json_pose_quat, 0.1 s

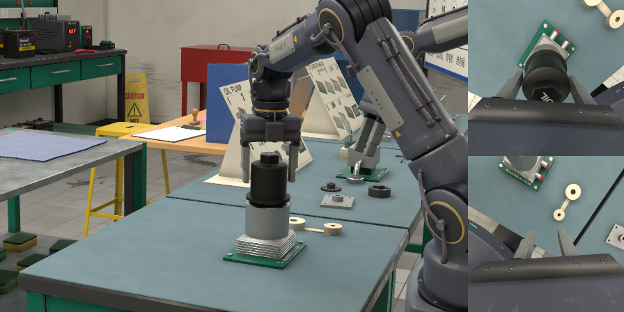R 357 -175 198, 24 23 -94, 69 -73 0, 41. L 483 22 160, -1 0 -100, -78 -62 1, 81. Camera -162 1373 514, 46 -86 -21, -88 -48 3
{"right": {"position": [0.357, -0.175, 0.198], "rotation": [0.062, -0.917, -0.363, -0.154], "gripper": 0.041}, "left": {"position": [0.483, 0.022, 0.160], "rotation": [0.003, 0.901, -0.434, -0.002], "gripper": 0.081}}

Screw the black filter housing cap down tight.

{"left": {"rotation": [0.002, 0.901, -0.434, -0.001], "gripper": 0.067}}
